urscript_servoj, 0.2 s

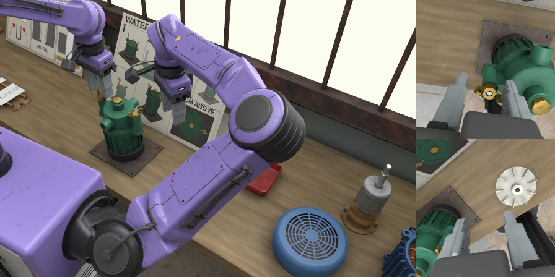R joints 137 35 61 108 97 97 -117, 436 -110 226, 0 0 -100, -53 -85 0, 44. L joints 140 33 52 108 -26 -89 74, 452 129 195, 0 0 -100, -14 -99 0, 44. Torso joints 676. Base. Camera -149 -490 863, 62 30 -72, 46 -89 2
servoj([2.3989, 0.6053, 1.0665, 1.8898, 1.6925, 1.6976, -2.0377]) # right
rq_move(135) # right
servoj([2.4477, 0.5816, 0.9029, 1.8934, -0.4615, -1.5494, 1.2896]) # left
rq_move(136) # left
set_torso([0.676])
set_base([0.000, 0.000, 0.0000])

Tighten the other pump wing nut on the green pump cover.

servoj([2.3993, 0.6038, 1.0675, 1.8897, 1.6930, 1.6980, -2.0365]) # right
servoj([2.5221, 0.6633, 0.8785, 2.0315, -0.4708, -1.5388, 1.3273]) # left
set_base([0.000, 0.000, -0.0002])
